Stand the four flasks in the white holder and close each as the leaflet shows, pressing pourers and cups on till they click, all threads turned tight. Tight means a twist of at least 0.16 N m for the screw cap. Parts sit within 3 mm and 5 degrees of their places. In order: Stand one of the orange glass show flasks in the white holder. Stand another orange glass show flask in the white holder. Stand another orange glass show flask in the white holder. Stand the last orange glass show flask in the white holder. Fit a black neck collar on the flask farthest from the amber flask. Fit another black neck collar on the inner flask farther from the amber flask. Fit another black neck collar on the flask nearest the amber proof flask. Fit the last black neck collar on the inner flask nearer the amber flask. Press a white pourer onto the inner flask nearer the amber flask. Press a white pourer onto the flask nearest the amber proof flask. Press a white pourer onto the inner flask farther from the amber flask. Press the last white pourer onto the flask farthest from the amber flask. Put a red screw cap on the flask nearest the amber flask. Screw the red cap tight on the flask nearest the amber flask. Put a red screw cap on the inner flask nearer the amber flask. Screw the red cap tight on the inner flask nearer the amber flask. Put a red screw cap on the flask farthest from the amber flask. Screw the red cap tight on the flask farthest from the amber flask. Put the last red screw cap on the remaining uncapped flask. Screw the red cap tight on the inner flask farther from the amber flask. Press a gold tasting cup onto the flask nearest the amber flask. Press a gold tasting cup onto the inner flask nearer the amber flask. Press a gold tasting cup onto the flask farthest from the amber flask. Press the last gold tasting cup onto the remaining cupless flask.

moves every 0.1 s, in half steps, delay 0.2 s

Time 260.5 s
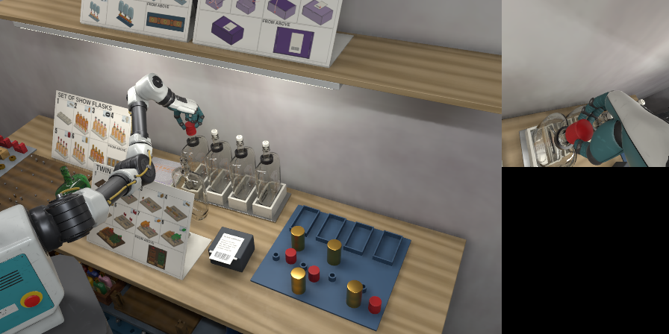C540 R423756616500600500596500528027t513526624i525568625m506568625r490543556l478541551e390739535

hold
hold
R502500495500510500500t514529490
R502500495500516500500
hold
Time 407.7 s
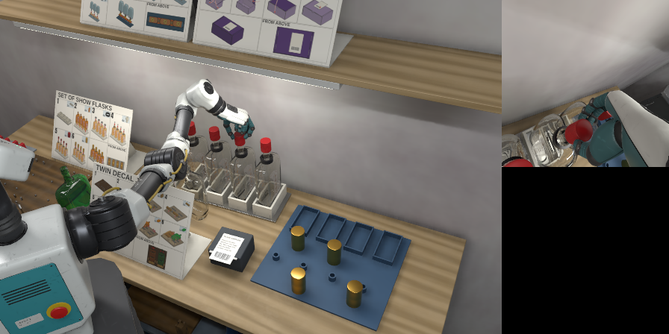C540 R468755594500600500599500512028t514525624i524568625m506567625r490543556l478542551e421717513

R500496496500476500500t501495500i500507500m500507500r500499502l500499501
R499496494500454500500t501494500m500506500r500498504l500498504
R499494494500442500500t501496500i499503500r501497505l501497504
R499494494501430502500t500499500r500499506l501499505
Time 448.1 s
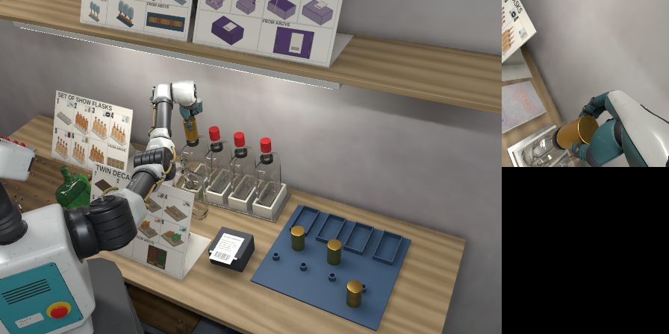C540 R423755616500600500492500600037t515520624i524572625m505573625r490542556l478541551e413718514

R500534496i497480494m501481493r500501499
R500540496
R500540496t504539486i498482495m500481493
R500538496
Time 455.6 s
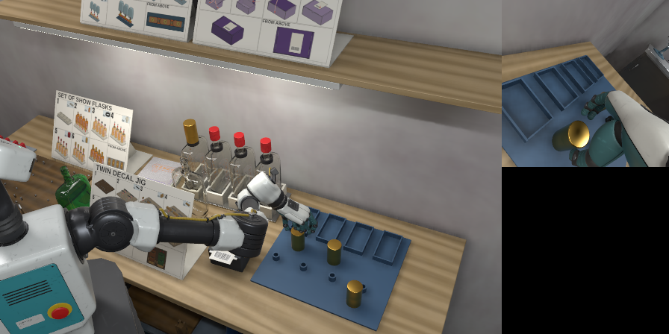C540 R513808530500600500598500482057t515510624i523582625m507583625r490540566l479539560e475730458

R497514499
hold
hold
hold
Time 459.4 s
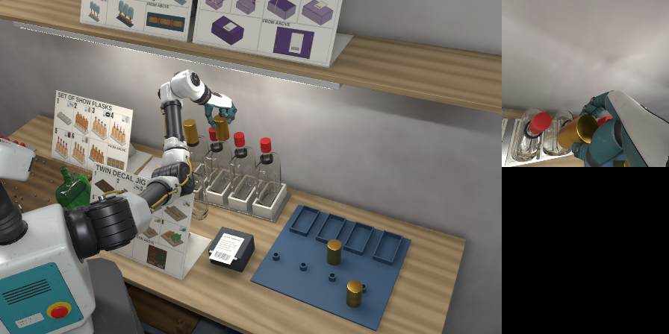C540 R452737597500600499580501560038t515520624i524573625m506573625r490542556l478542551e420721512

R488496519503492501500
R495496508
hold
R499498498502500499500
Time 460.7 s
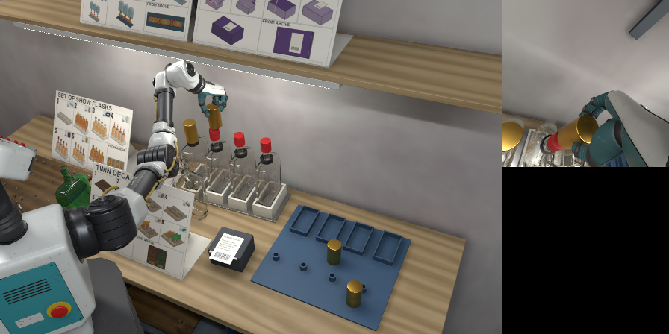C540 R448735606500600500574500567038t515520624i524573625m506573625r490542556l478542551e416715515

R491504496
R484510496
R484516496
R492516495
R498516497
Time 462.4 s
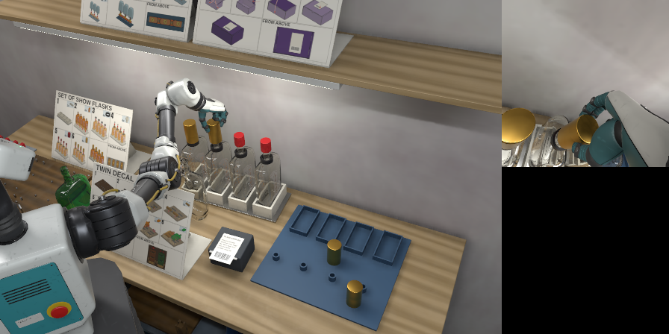C540 R446752606500600500574500567038t515520624i524573625m506573625r490542556l478542551e416724511

R498528497
R500526496
R500534496
R500542496
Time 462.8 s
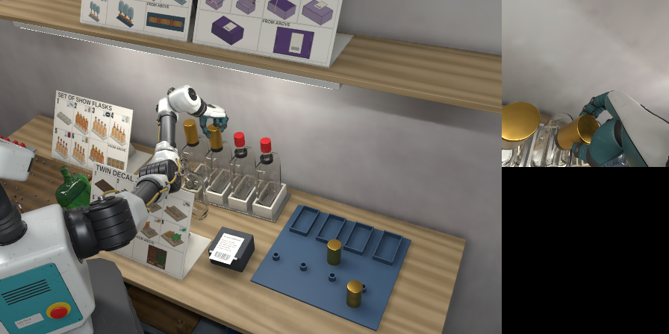C540 R446757606500600501574499567038t515520624i524573625m506573625r490542556l478542551e416726510

hold
hold
R499524498
R498512497
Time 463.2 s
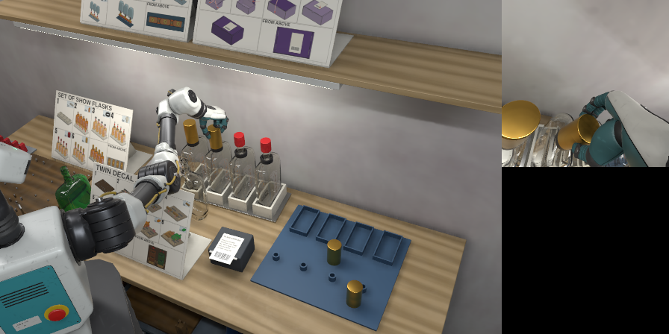C540 R446758605501600502574498567037t515520624i524572625m506572624r490542556l478542551e416726510

R498512497
R498512497
hold
R498512497498500501500
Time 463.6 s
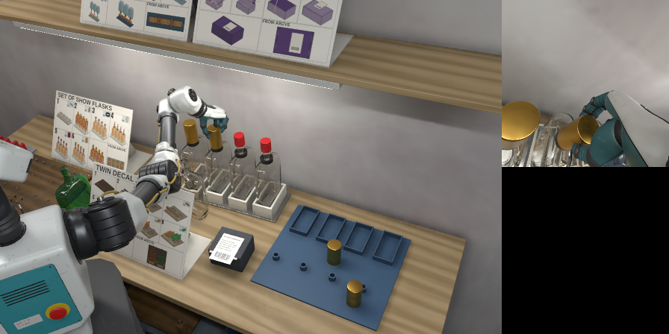C540 R446758606500600501574499567037t515519624i524572625m506571624r490542556l478542551e416726510

R498512497
hold
R498506497
R498494497
R498490497
R498490497
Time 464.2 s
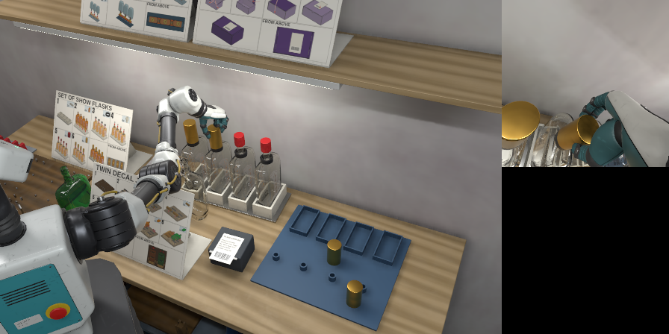C540 R446758606500600501574499567038t515519624i524572625m506572624r490542556l478542551e416726510

hold
hold
R497494495t503530492i498486497m500487496
R497496495t501511498i499495499m500495499
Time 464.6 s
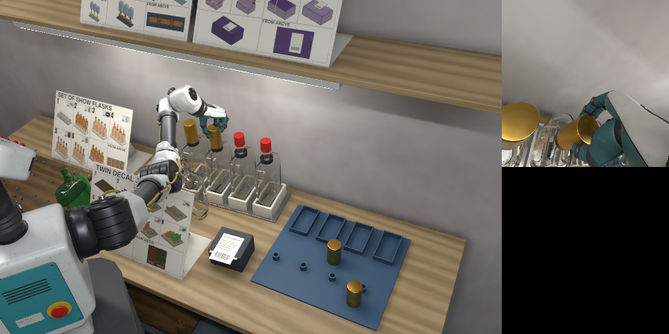C540 R446757606500600500574500567038t515519624i524572625m506572625r490542556l478542551e416726510

Rt500499500i500501500m500501500
Rt500497500i500503500m500503500
Rt500495500i500505500m500505500
Rt500490500i500511500m500511500r500500503l501498503
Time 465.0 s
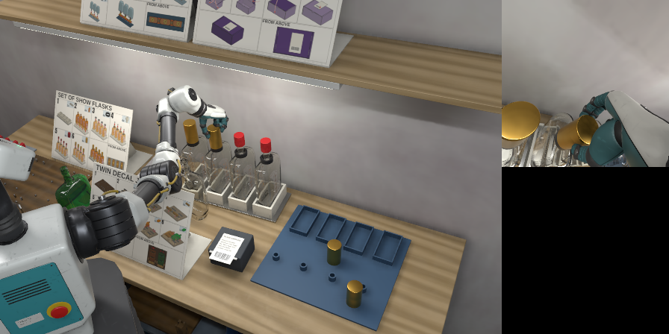C540 R446757606500600500574500567042t515517624i524574625m506574625r490542556l478542551e416727510

R500498496t500493500i500508500m500508500r500499504l500499503
Rt500497500i500504500r500498507l500499504
Rr500500504l500499502
Rt500502500r500500504l501498504
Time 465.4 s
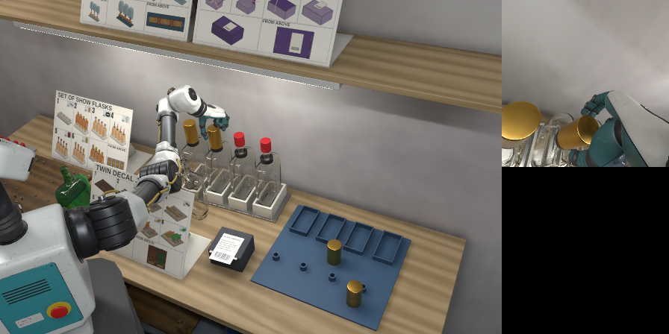C540 R445757606500600500574500567059t515509624i524583625m506583625r490542559l478541554e416726510

R498492497
R498480497r500500502l501499504
R498466497r500500502l500500502
R500450496
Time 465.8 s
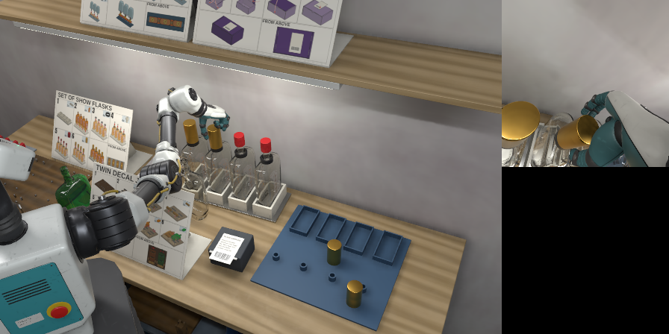C540 R446757606500600500574500567057t515511624i524583625m506583625r490541564l479539558e416726510

R500442496r500499501
R498444497
R498456497
R498474497
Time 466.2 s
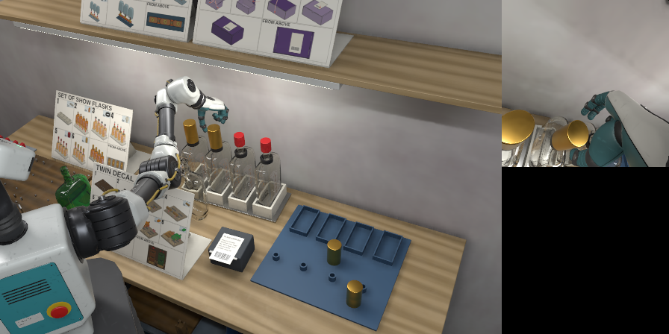C540 R446748606500600500574500567057t515511624i524583625m506583625r490541566l478539559e416723512

R500488496
hold
hold
B501501496
B502503484
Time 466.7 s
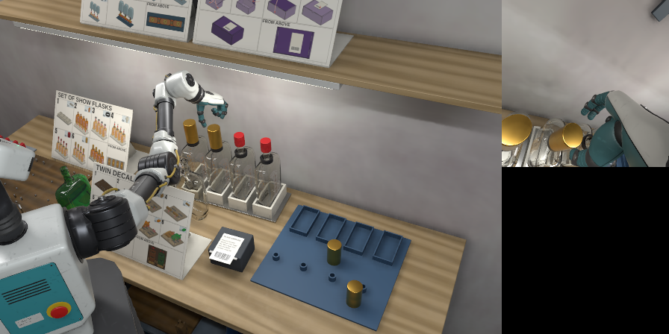C540 R446744606500600500574500567057t515511624i524583625m506583625r490540566l478539559e416721513

B505505467
B508508452
B509510441
B510511434
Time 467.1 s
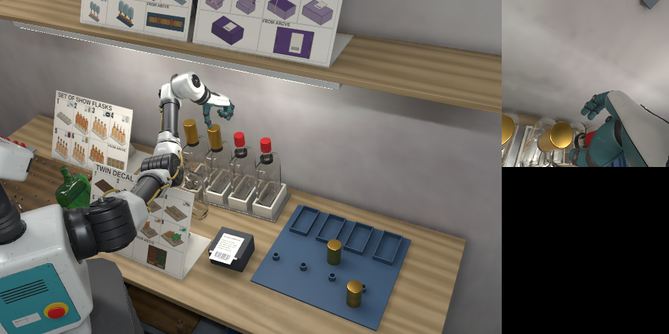C540 R456744600500600500578500562057t515511624i524583625m506583625r490540566l478539559e421721509

B510510433
B509509439
B508508447
B506507461
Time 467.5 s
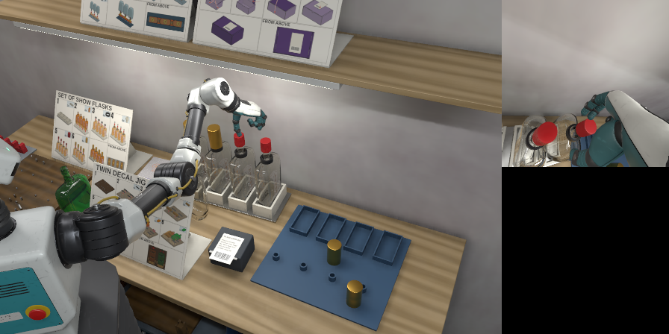C540 R484744582500600500589500546057t515511624i524583625m506583625r490540566l478539559e432721499

B503504478
hold
hold
hold
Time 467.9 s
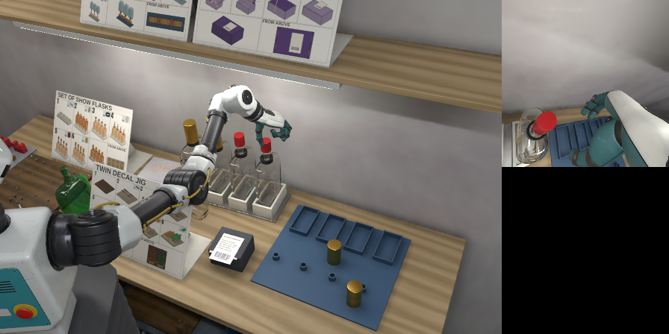C540 R497744571500600500593500537057t515511624i524583625m506583625r490540566l478539559e436721494

hold
hold
hold
hold
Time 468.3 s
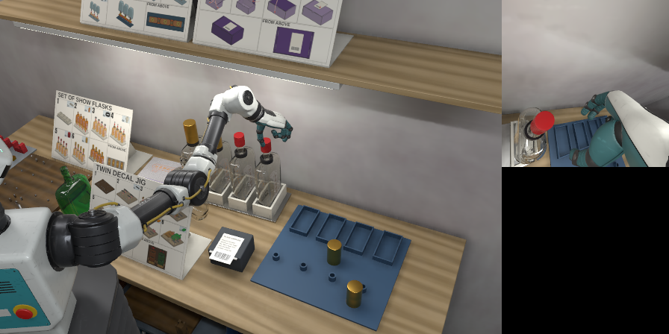C540 R497744570500600500593500537057t515511624i524583625m506583625r490540566l478539559e436721494

hold
hold
R508506481500504500500
R519518464500510500500
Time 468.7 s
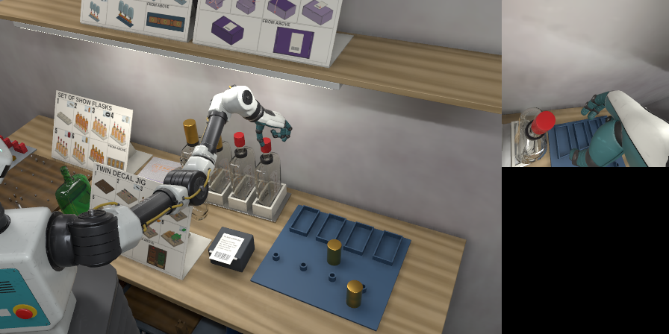C540 R497744570500600500593500537057t515511624i524583625m506583625r490540566l478539559e436721494

R535534441500516500500
R544544425500518500500
R550550415500522500500
R551552410500522500500
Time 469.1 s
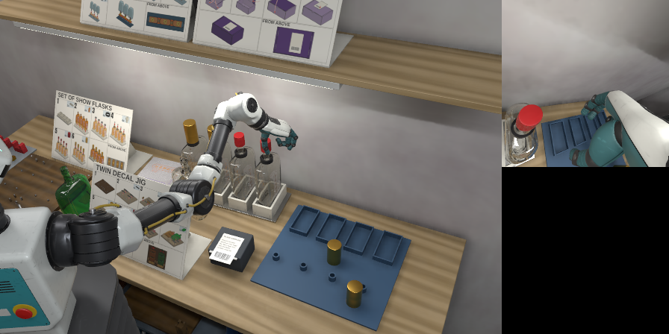C540 R502749563500600500595500530057t515511624i524583625m506583625r490540566l478539559e440726489

R550552409500522500500
R550550409500522500500
R550552409500524500500
R550552409500522500500
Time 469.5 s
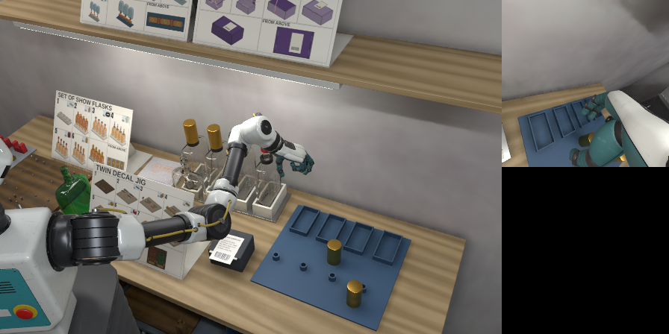C540 R513761545500600500599500515057t515511624i524583625m506583625r490540566l478539559e450735475

R548550411500522500500
R550548409500522500500
R548550408500522500500
R548550408500522500500
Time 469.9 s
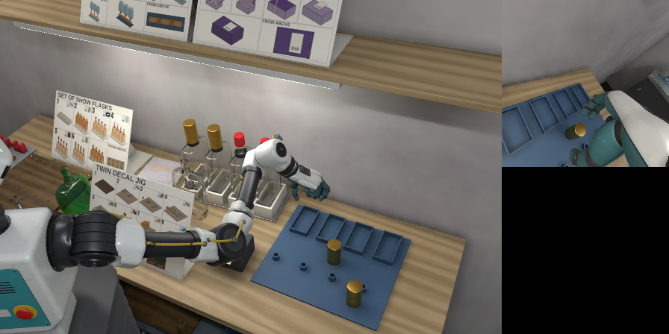C540 R523772528500600501600500499057t515511624i524583625m506583625r490540566l478539559e460738458

R546550407500522500500
R546550407499522502500
R545548405499522502500
R543546404498522499500
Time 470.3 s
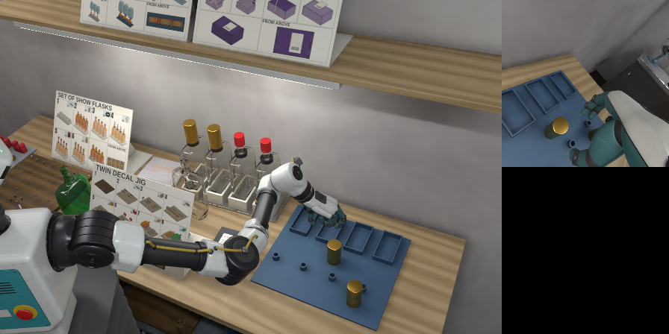C540 R533783509500600501599500484057t515511624i524583625m506583625r490540566l478539559e468735442

R542546403498522499500
R540546404500520500500
R539542406500518500500
R535538411500518500500
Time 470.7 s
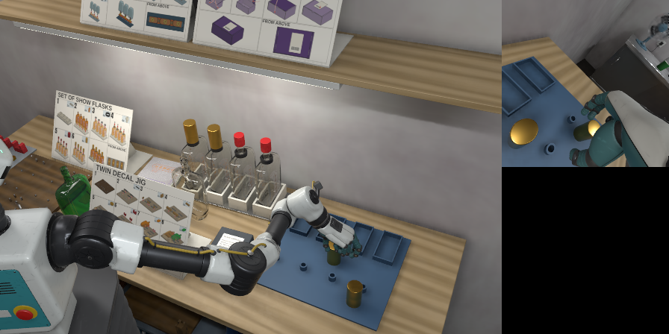C540 R543793490500600500595500469057t515511624i524583625m506583625r490540566l478539559e473730432

R525528430498514499500
R513516454498508499500
R504506475500504500500
R501500486
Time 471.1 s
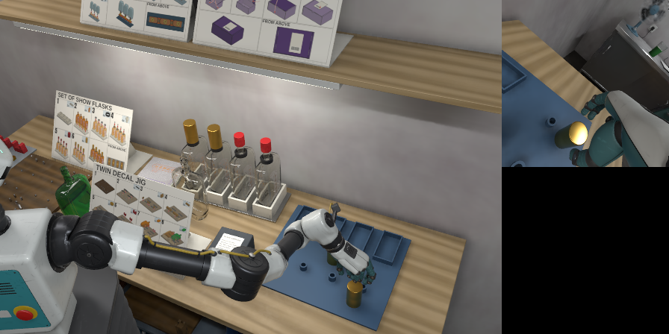C540 R550801475500600500591500459057t515511624i524583625m506583625r490540566l478539559e474727426

hold
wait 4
R494494501
hold
hold
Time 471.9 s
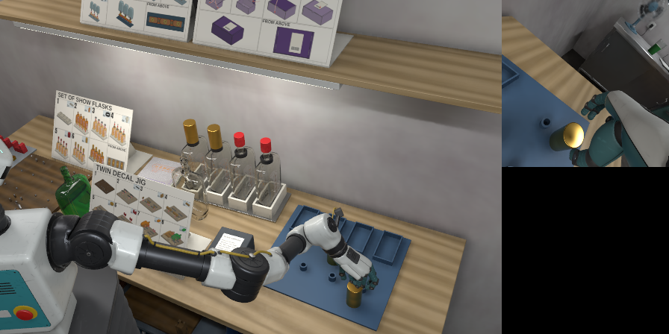C540 R551802472499600500591501458057t515511624i524583625m506583625r490540566l478539559e474727425

hold
R496508499
R497524498
R496540499501502498500
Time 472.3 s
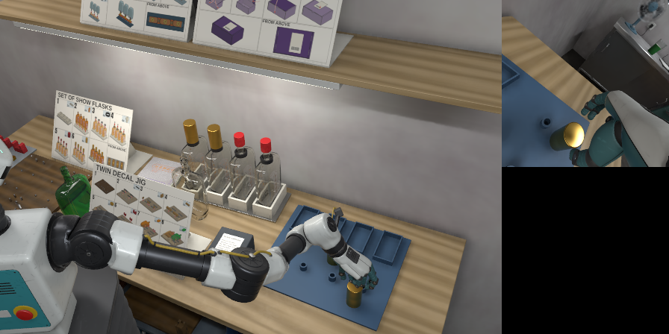C540 R551802472499600500591501458057t515511624i524583625m506583625r490540566l478539559e474727425

R497542500
R494538501
R496526499498500499500
R496510499
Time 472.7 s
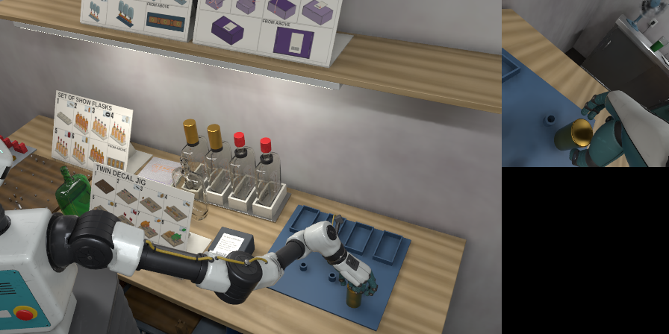C540 R551811472500600501590501457057t515511624i524583625m506583625r490540566l478539559e470735430

R496500499
hold
hold
R496496499t500505500i500495500m500495500
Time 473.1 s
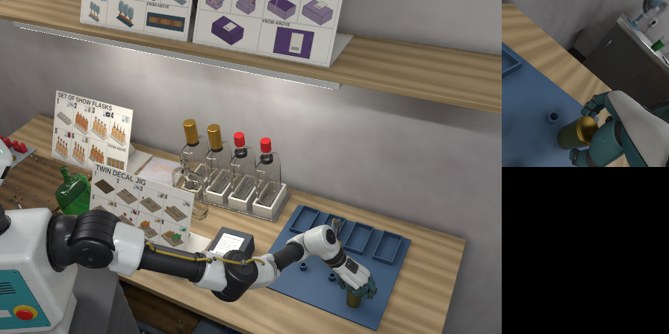C540 R551814472500600500590500457057t515511624i524583625m506583625r490540566l478539559e467739434

hold
Rt500505500i500495500m500495500
R496496499t500504500i500495500m500495500
Rt500504500i500495500m500495500
Rt500504500i500495500m500495500
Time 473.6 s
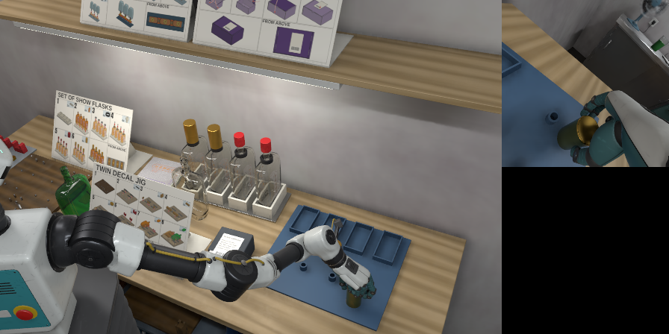C540 R551814472500600500590500457048t515515624i524578625m506578625r490540566l478539559e467739434

Rt500499500i500495500m500495500
R496492499t501506499i500497499m500497499
R496476499t502523495i499491498m500491497r500500497l501501498
R496456502t504538488i498486496m499486494
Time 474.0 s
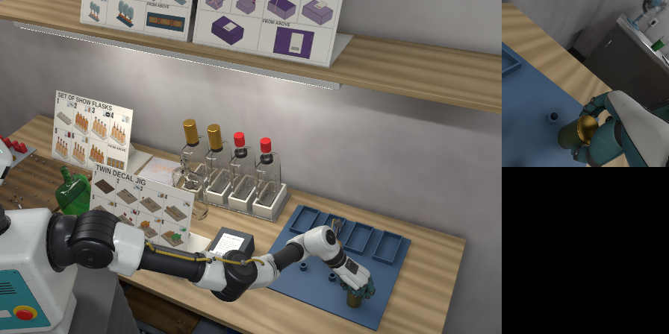C540 R551814472500600500590500457041t515517624i524573625m506573625r490540566l478539559e466739434

R492434514500496500500t504539487i498482496m499483494r500500497l501501497
R484424533500492500500t503539486i498480495m499481493r500500497
R475420557499486502500l500500498
R470424576499482502500r500500497l500500498
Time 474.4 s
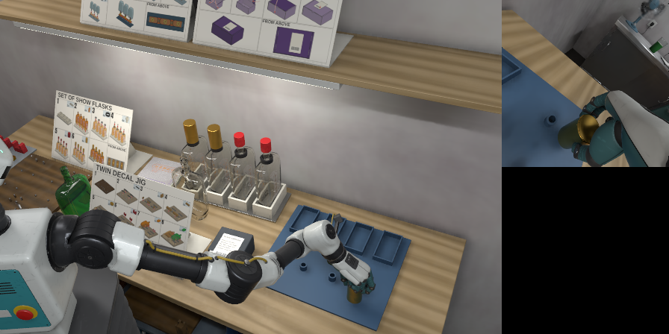C540 R550806474500600500591500459037t515520624i524573625m505573625r490540563l479540557e472731428

R466430588500478500500l500500498
R465432589500478500500r500501497l500501498
R463434588500476500500
R461434587502476501500r500501497l500501498
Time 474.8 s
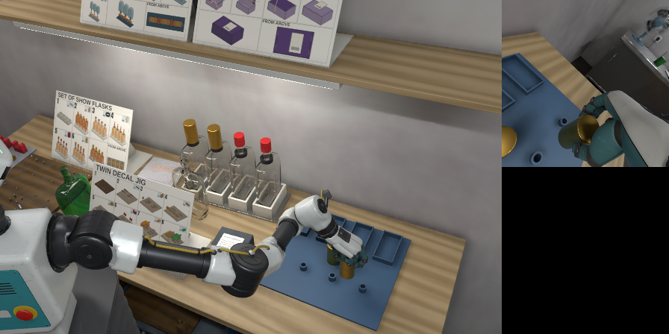C540 R546793487500600500595500469037t515521624i524573625m505573625r490540560l479540554e474727430

R460436586502474501500
R458436584500474500500
R455438585500474500500r500501499l500501499
R455436585500474500500
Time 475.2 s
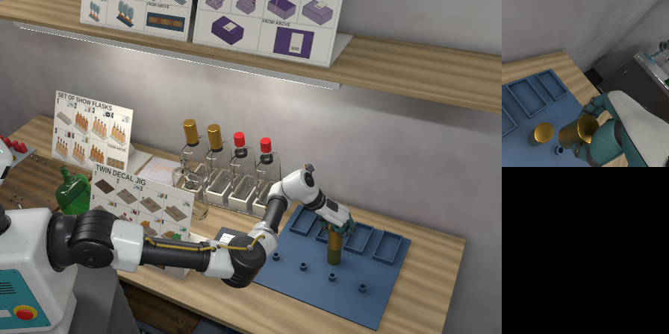C540 R539781505500600500599500485037t515521624i524572625m505573625r490541557l478541552e472729437

R455436585500474500500
R455436585500474500500
R455438585500472500500
R453438585501472498500
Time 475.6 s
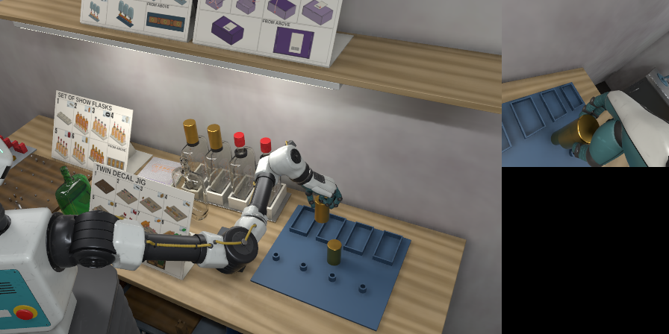C540 R530768522500600500600500503037t515521624i524572625m505573625r490542556l478542551e466733450

R451440584501472498500
R451440584501474498500
R450440585500472500500
R448442584500472500500
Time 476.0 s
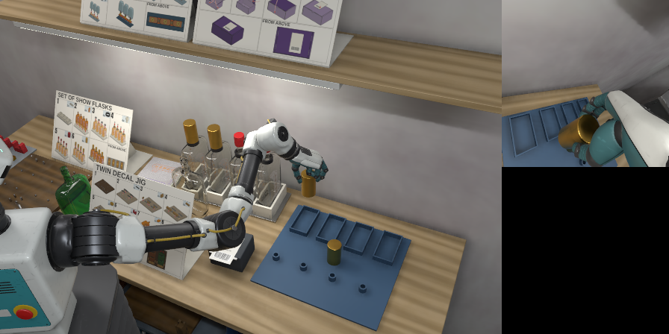C540 R521757540500600500597500522037t514521624i524572625m505573625r490542556l478542551e458733467

R448444584500472500500
R445446584501472498500
R443448585500472500500
R440454582500472500500
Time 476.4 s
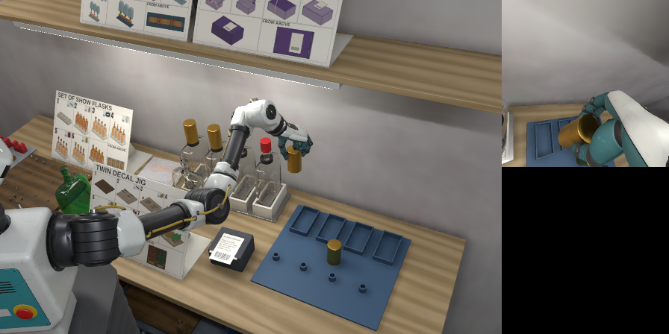C540 R510745560500600499590501543037t514521624i524572625m505573625r490542556l478542551e446723487

R438460581502472501500
R440470575503472500500
R452478557503478500500
R467488532501486498500i497479494r500501499
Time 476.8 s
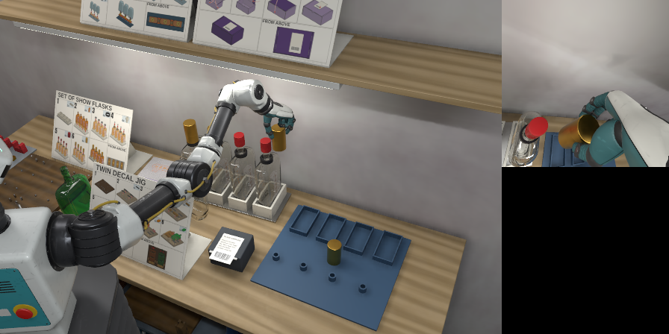C540 R500738575499600499582501558037t514521624i524572625m505573625r490542556l478542551e438712496

R480494515
R488496506501496498500
hold
R495496496
